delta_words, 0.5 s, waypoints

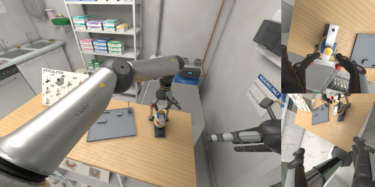R 260 338 197, -57 74 35, 82 52 23, 126, tips 0 -75 145, 23 74 147, 0 74 147, -23 74 147. L 126 523 513, 0 100 -1, -99 0 -12, 41, tips 0 30 145, 23 -102 129, 0 -29 147, -23 -102 130. Base. Camera 702, 0 62 78, 100 0 0

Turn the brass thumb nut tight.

R right 0 L down 25 ccw 1 open 4t500502500i500500500m500498500r500500500 B500500500
